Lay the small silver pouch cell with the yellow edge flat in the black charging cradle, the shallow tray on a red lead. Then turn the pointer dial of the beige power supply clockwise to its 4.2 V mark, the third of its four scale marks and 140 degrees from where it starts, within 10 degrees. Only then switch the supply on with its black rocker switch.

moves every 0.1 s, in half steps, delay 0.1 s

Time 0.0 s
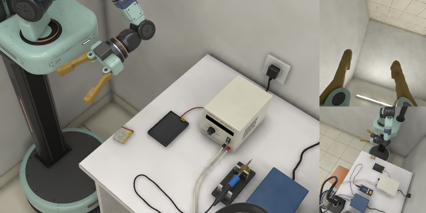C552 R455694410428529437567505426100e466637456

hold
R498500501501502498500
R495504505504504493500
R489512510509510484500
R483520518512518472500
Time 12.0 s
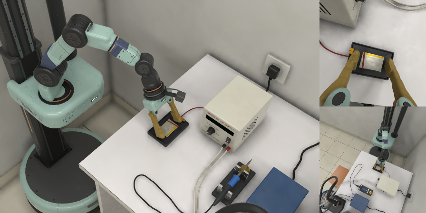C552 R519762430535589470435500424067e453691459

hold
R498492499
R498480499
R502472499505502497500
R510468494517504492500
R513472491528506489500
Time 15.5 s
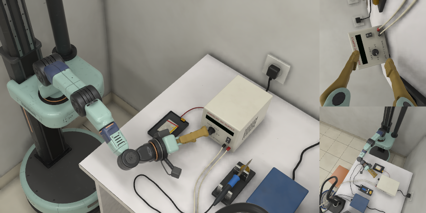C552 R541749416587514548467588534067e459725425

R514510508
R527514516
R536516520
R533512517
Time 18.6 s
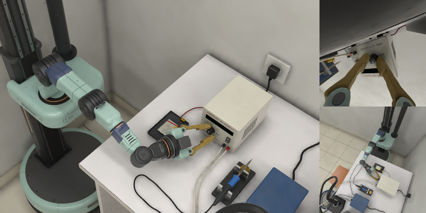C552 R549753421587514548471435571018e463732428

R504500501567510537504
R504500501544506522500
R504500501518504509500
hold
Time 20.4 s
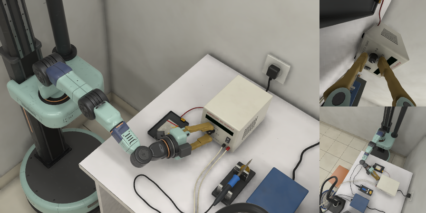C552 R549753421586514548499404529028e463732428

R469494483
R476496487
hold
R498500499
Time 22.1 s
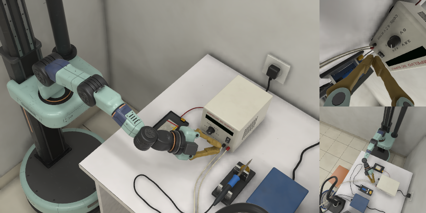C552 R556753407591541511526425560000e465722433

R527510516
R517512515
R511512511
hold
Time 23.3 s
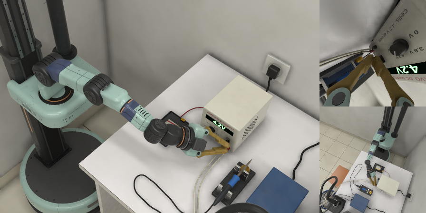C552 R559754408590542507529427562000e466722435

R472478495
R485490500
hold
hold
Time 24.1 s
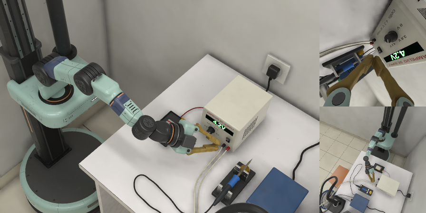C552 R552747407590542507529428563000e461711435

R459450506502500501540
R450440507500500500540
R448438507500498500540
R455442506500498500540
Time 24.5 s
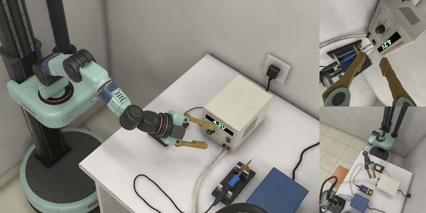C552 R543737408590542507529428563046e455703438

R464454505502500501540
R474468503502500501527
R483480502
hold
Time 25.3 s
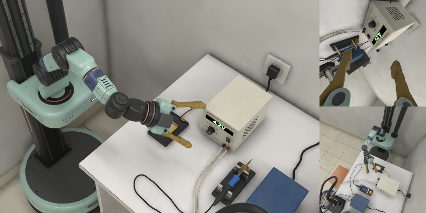C552 R536728409590542507529427562100e448695441

R500500500
hold
hold
hold
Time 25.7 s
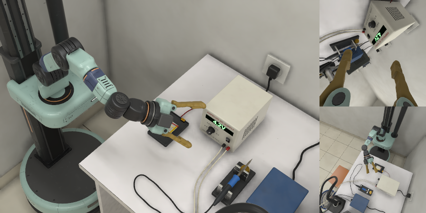C552 R536728409590542507529427562100e448695441

done
